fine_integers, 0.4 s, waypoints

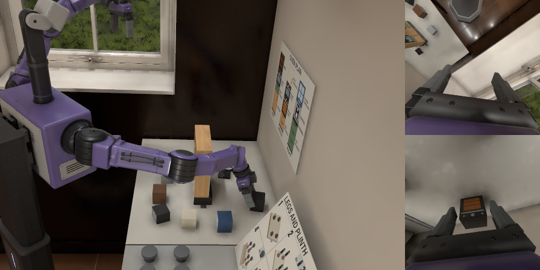R 603 -521 46, 22 -32 -92, 82 58 0, 76. L 526 201 565, 0 0 -100, 0 100 0, 94. Base. Camera -461 -1190 1069, 64 57 -51, 69 -72 5
60283,-52129,4601,12751,24640,-2636,7632,52621,20130,56510,-1,31415,2,9400,0,0,0

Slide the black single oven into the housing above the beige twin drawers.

60305,-52155,4627,12753,24639,-2628,4569,52612,20127,56508,-2,31417,3,9400,-11,1,1
